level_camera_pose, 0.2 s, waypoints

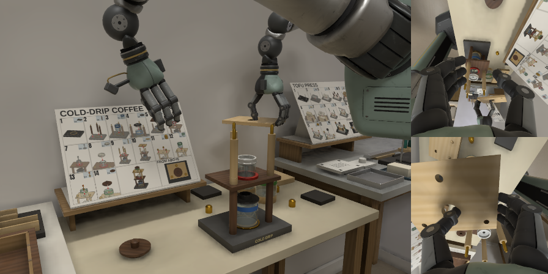R 207 148 1029, 0 100 0, 85 0 -53, 67, tips 0 -45 145, 23 40 147, 0 40 147, -23 40 146. L -108 105 759, 32 93 20, -53 0 85, 50, tips 0 35 145, 23 -33 146, 0 -33 147, -23 -33 147. Base. Camera 466, 0 20 98, 100 1 0
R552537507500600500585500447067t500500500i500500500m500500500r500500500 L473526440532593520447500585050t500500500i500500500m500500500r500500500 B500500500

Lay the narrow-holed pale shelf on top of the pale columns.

R550533503500600501592501462052t500524496i500488498m500486498r500486498
